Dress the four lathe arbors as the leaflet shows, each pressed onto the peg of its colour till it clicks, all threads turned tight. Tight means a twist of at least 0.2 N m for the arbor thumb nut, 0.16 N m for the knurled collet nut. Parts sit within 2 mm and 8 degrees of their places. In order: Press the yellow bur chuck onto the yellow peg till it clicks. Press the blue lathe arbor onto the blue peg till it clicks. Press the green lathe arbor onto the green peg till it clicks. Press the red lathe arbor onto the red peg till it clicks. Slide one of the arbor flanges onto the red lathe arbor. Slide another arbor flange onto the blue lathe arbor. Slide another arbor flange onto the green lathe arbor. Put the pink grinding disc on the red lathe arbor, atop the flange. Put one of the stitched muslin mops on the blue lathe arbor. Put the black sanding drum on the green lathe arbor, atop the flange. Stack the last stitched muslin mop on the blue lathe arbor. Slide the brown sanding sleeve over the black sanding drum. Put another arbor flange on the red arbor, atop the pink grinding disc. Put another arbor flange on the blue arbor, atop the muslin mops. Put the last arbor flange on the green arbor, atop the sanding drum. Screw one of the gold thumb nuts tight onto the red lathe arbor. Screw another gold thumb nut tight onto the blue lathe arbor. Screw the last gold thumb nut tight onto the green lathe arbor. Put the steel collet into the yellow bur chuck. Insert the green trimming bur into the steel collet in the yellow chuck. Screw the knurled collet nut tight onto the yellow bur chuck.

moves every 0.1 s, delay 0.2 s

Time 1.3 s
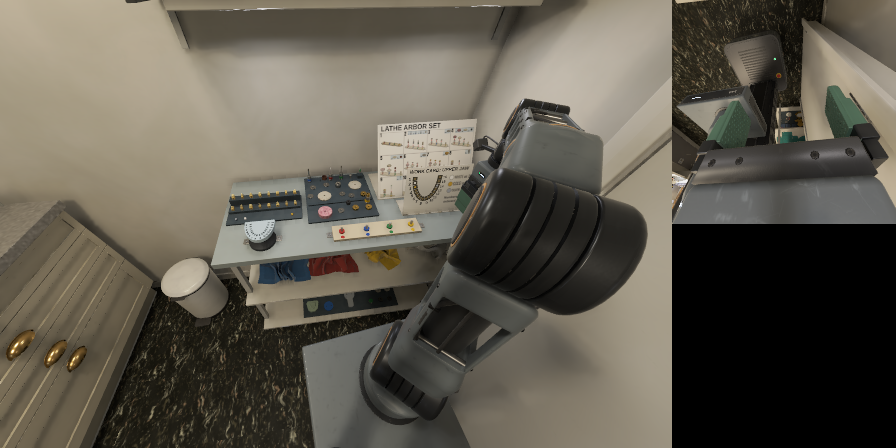C549 R588590347500600499597500526094e542534277

hold
B504500499
B516500496
B531500491
B545499487
B554499484
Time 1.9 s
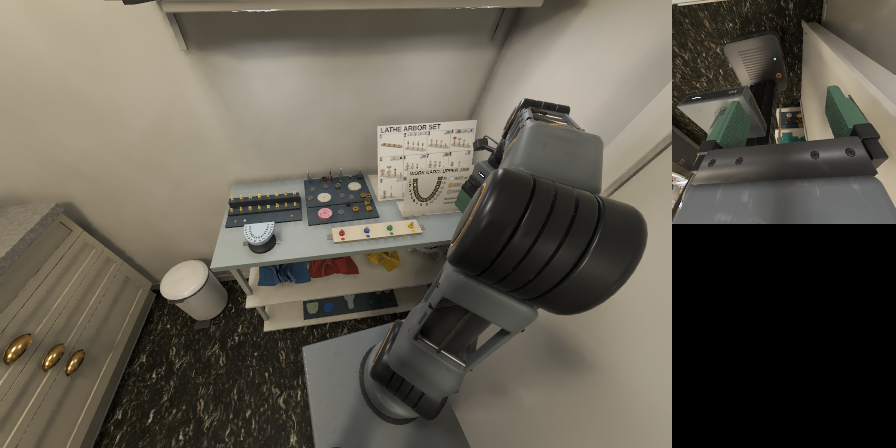C549 R588590348500600500597500526094e543534276

B558499484
B557499485
B551499486
B542499489
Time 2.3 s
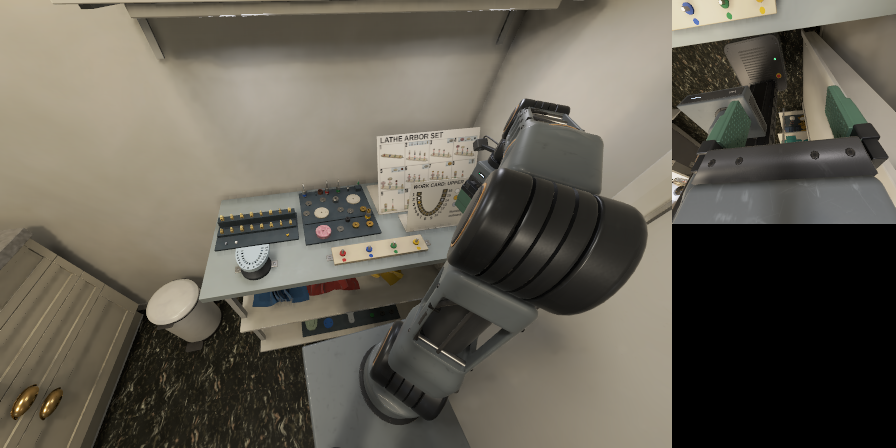C549 R588590347500600499597500526094e543534274

B528500493
hold
hold
hold
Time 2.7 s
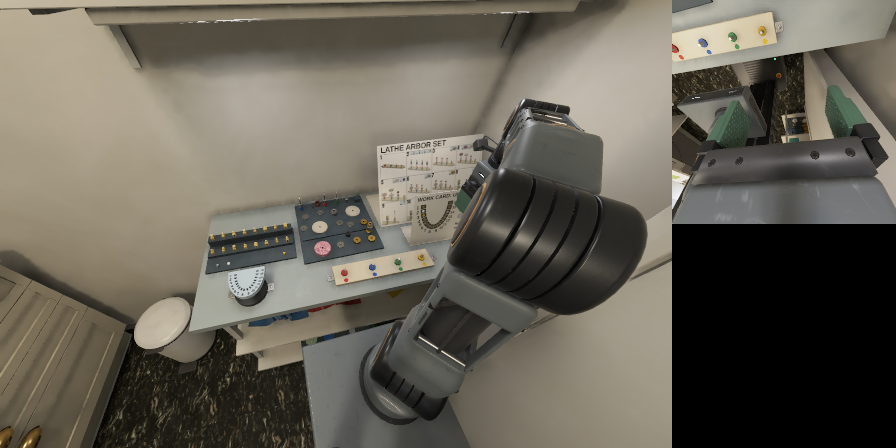C549 R588590347501600499597500526094e543534276

hold
hold
hold
hold
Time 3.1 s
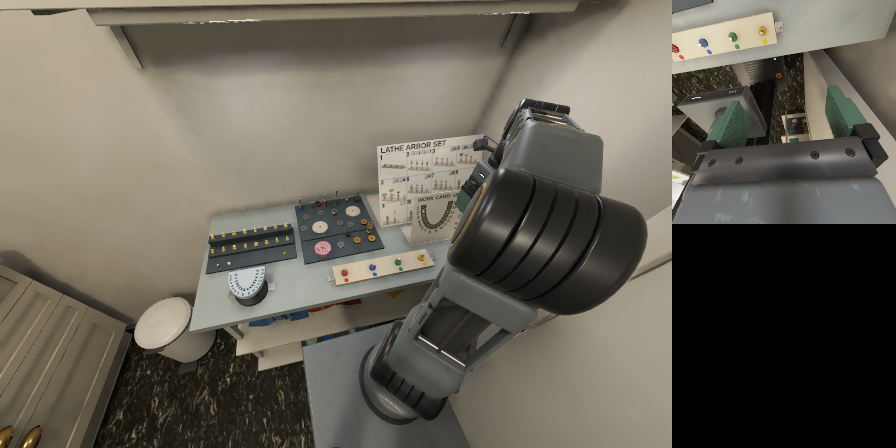C549 R588590347500600499597500526094e542534277

hold
R489508507500500500460
R477517515500500500460
R467525521500500500460
R463528524
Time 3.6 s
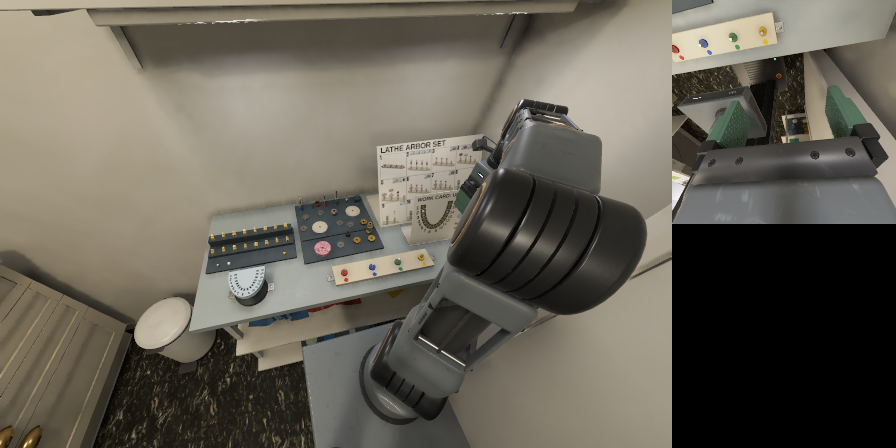C549 R587591348500600500597500526094e542534278

R461530525500500500460
R461530525500500500460
R460530525500500501461
R460530525
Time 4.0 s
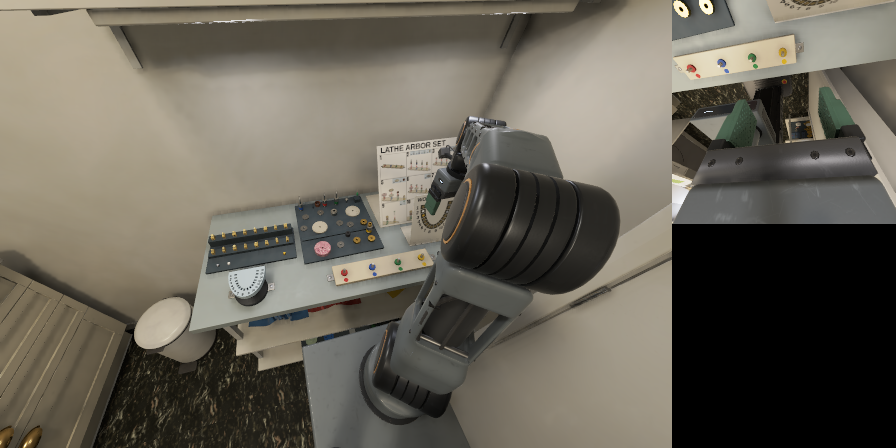C549 R572603358501600499597499526073e541534282

R461531526
R462532525
R463533524501501500500
R463535524
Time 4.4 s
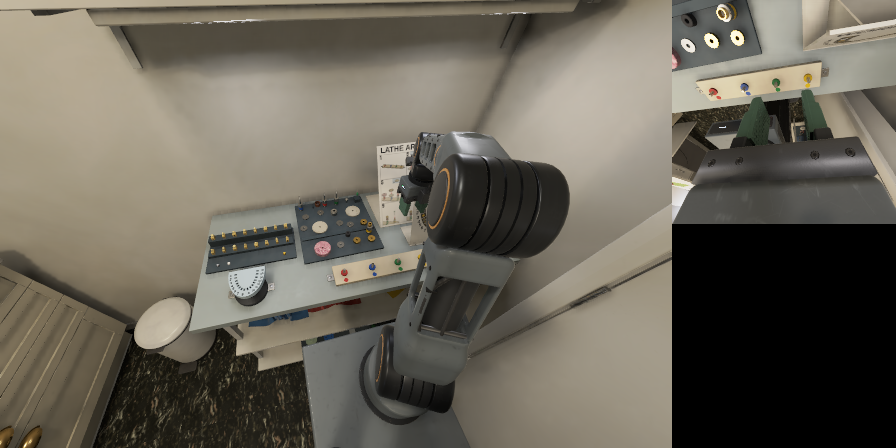C549 R555616368501600499597500526037e540537291

R465537523
R469539521
R476540515
R484536510
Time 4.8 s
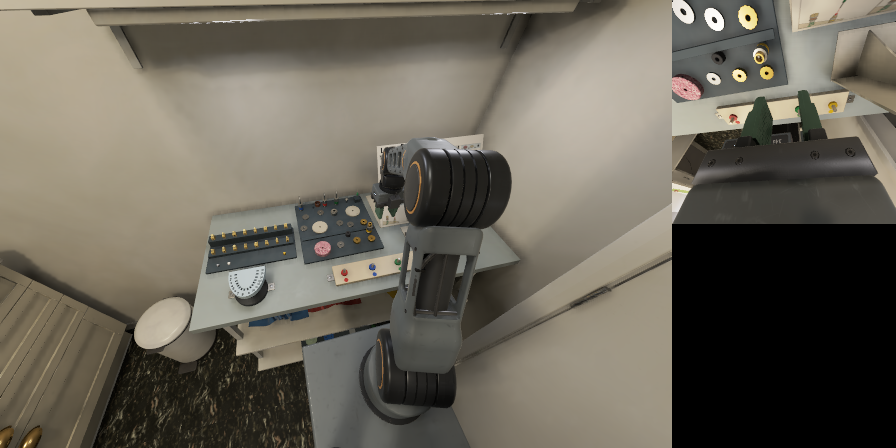C549 R539631378501600499597499525034e537542304

R492524505
R498511502
hold
hold
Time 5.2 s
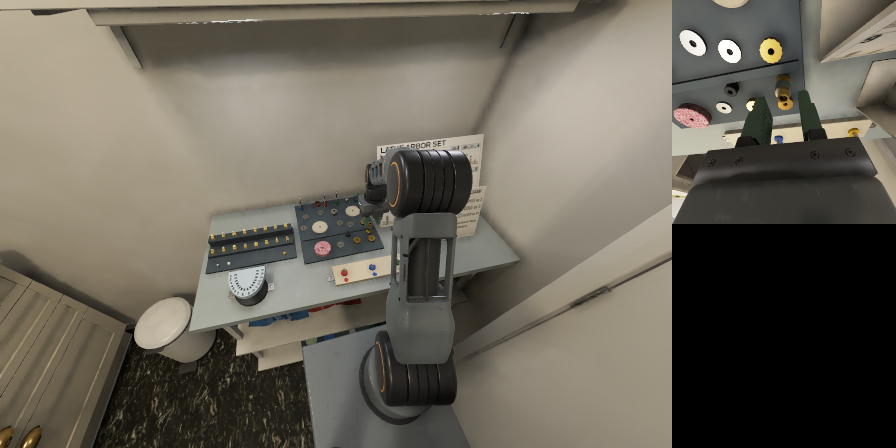C549 R531645383501600499597499525034e534548313

hold
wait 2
R500506501
R500513501
R500517501
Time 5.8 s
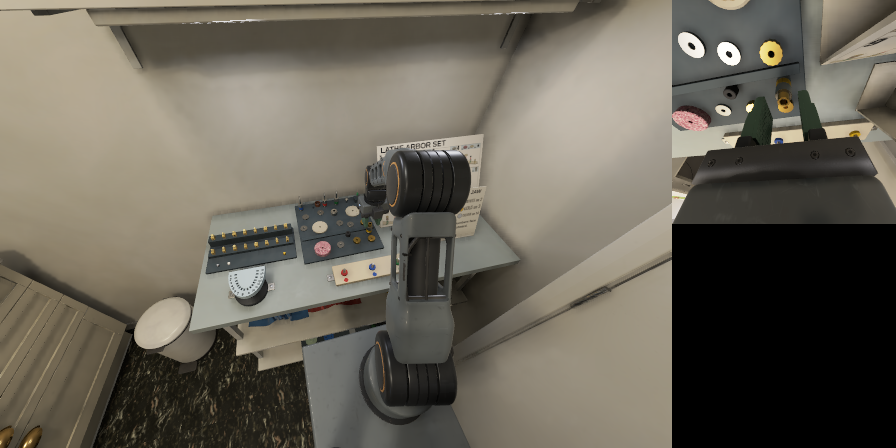C549 R531646383501600500597499525034e534548313

R500517500
R500515500
R500510500
R500505500
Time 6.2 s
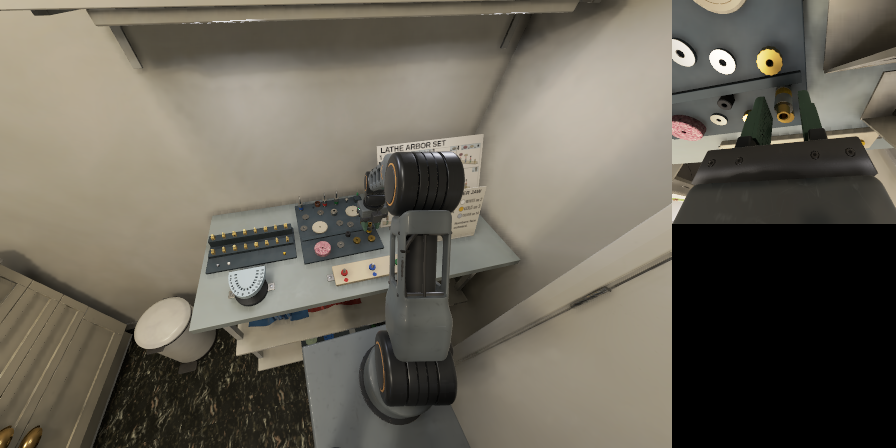C549 R531652383501600500597500525034e534551317

hold
hold
R500500500500500500466
hold
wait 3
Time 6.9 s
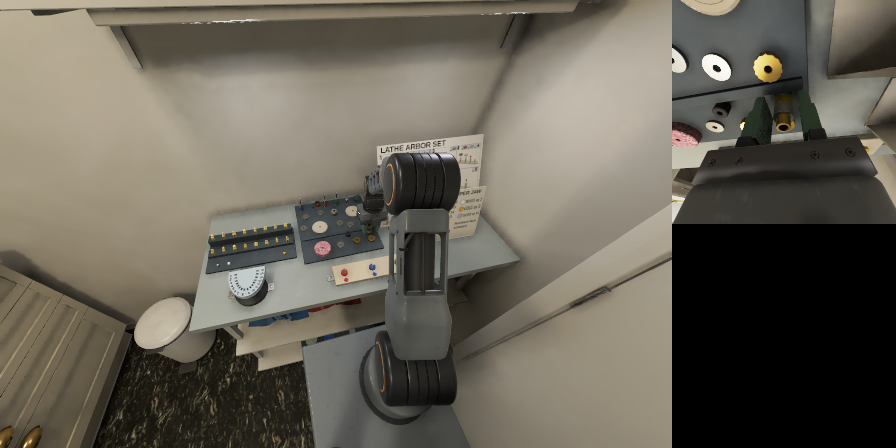C549 R531655383501600500597500525034e534552318

hold
hold
hold
hold
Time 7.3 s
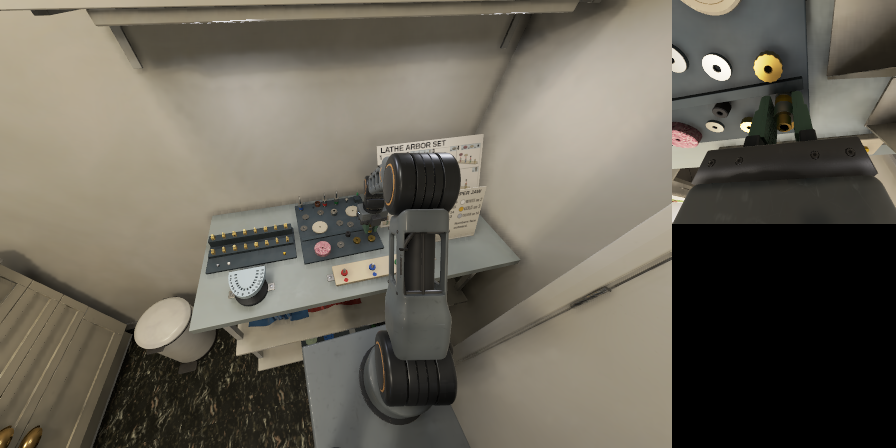C549 R531655383501600500597499525021e534552318

hold
R501486499
R505472496
R516466488
R528470480
R538481473
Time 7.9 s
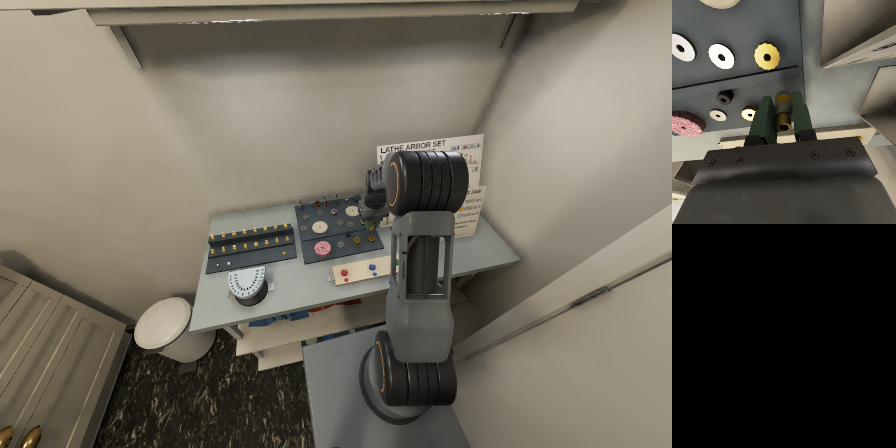C549 R533648382501600500597499526021e534549315

R542492470
R544498469
R544499468
R544500468
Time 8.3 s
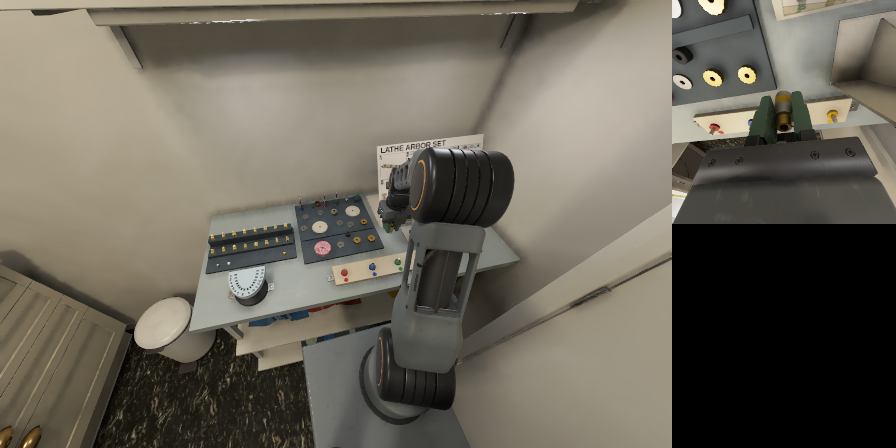C549 R549641371500600500597500525021e540542304

R543502469
R537508474
R528513480
R516511488
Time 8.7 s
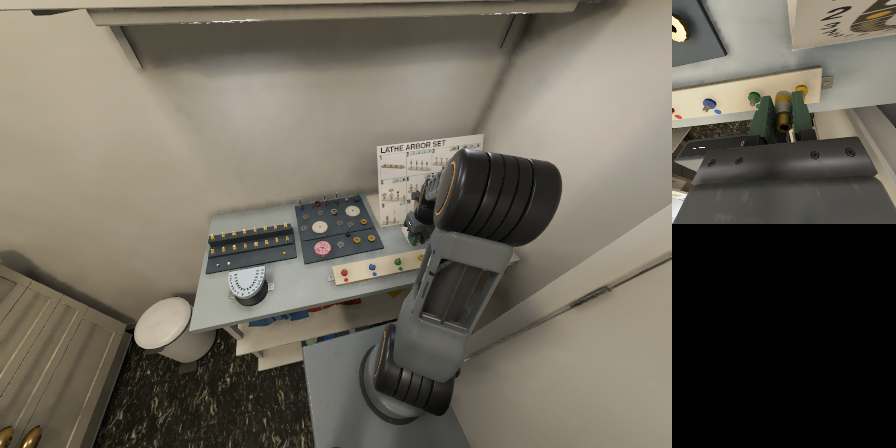C549 R568641358500600500597500525021e545539296

R506507496
hold
hold
hold
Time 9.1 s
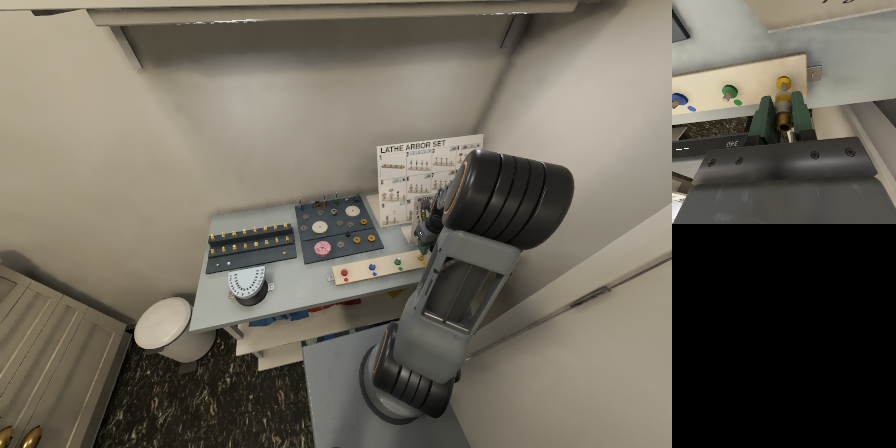C549 R573645354500600500597500525021e548539296

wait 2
R500503500
R500507500
R500509500
R500507500
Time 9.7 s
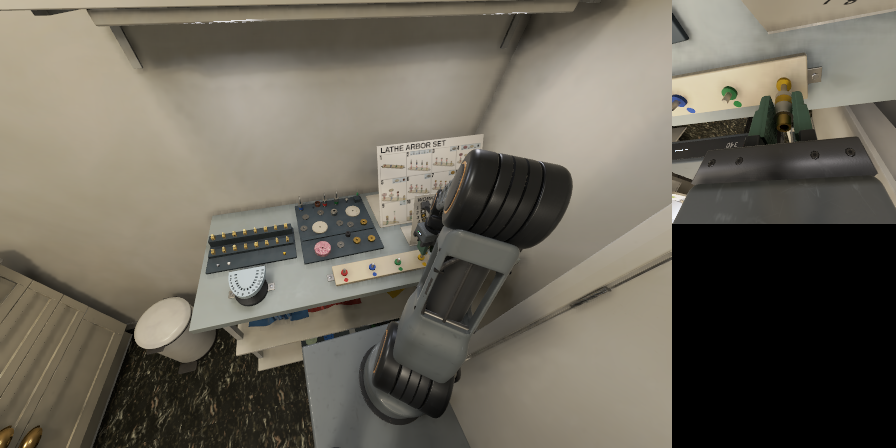C549 R573646354500600500597500525021e549540296

R500504500
hold
hold
hold
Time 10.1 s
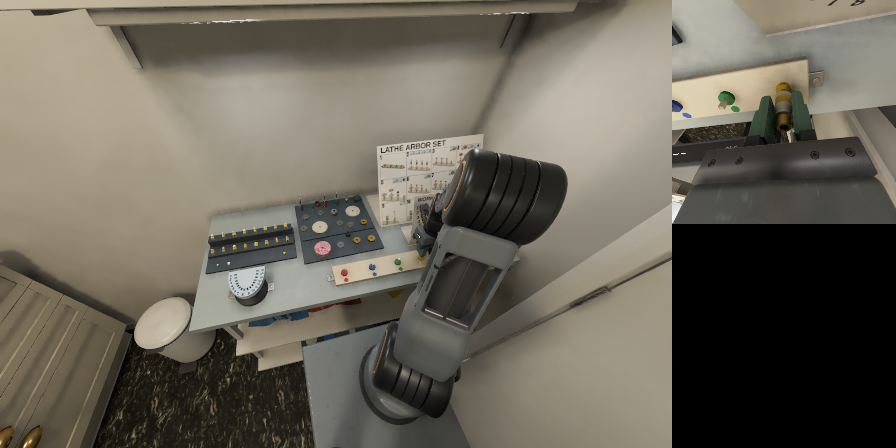C549 R573649354500600500597500525021e549541298

R500503500
R500507500
R500510499
R500510499
R500509500
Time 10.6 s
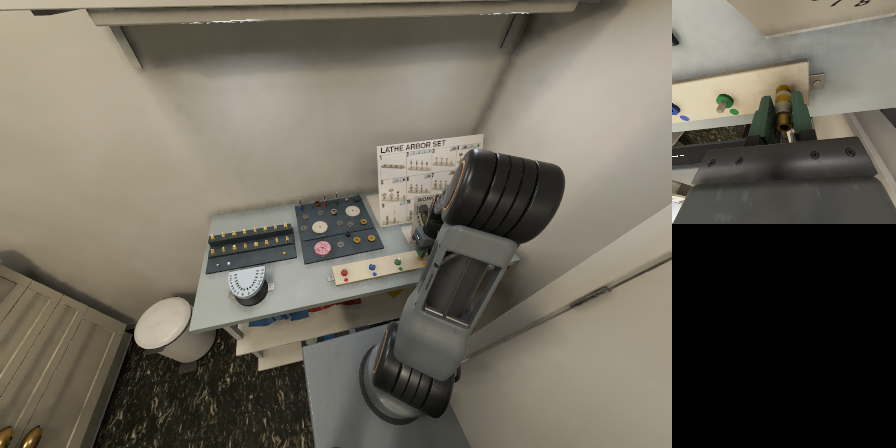C549 R573651354500600500597500525021e550541299

R500510500
R500511500
hold
hold
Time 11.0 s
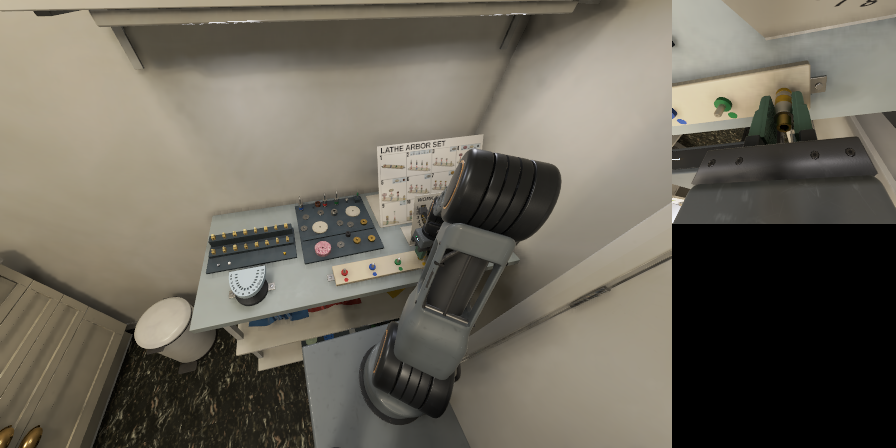C549 R574653354501600500597499525021e551542301

hold
R500502499
R500498499
R500497499
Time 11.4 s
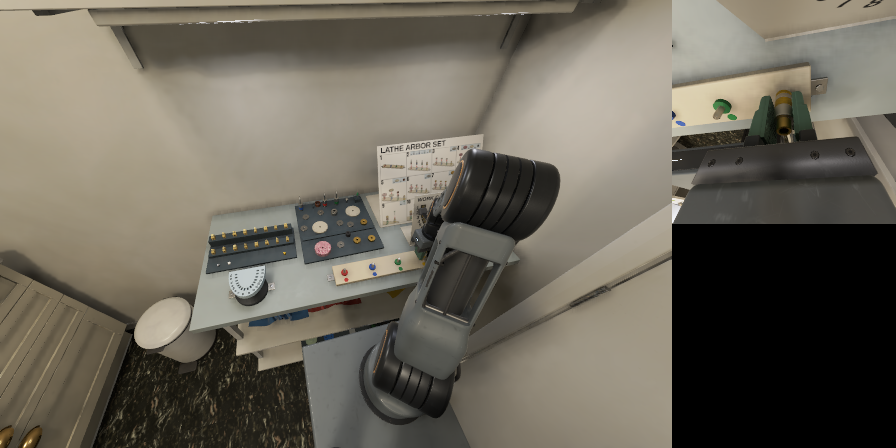C549 R574653354500600500597500525021e551542301

hold
hold
R500497499499500500513
hold
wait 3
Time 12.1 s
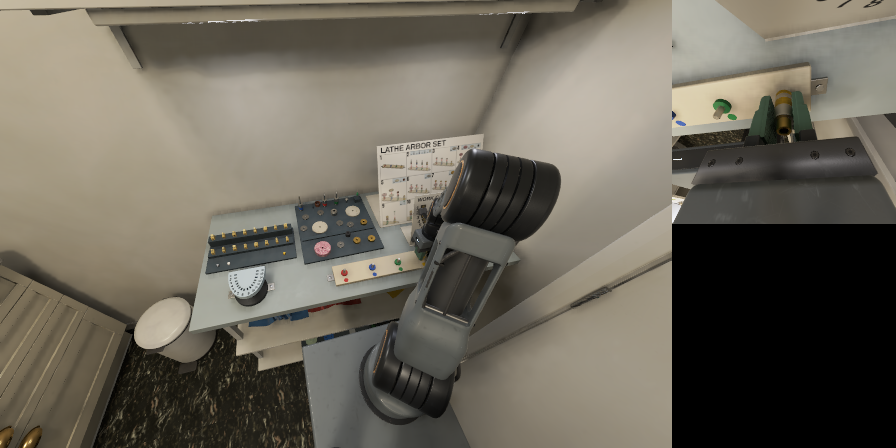C549 R573653354500600500597500525024e550542301

hold
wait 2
R500486501
R500470501
R497457502
